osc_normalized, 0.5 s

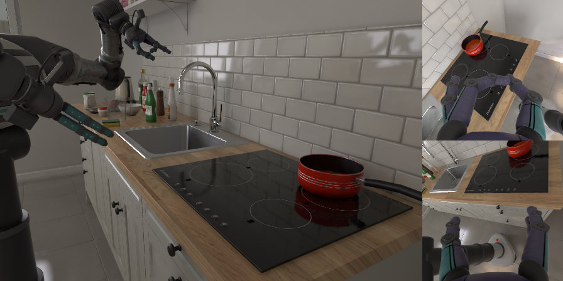R 297 -67 1192, 20 82 -54, 86 -41 -30, 83, tips 0 -50 96, 8 49 97, -8 49 97. L 248 298 1294, 80 -4 -60, -28 -91 -30, 29, tips 0 23 96, 8 13 81, -8 -49 97. Camera 589 -445 1286, -24 93 -26, 97 26 1

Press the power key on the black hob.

[0.000, 0.000, 0.000, 0.000, 0.000, 0.000, -1.00, 0.000, 0.000, 0.000, 0.000, 0.000, 0.000, 0.000, 0.000, 0.000, 0.293, 0.186, -0.467, -0.194, 0.074, 0.297, 0.33, 0.000, 0.000, 0.000, 0.000, 0.005, -0.062, 0.000, 0.000, 0.000]
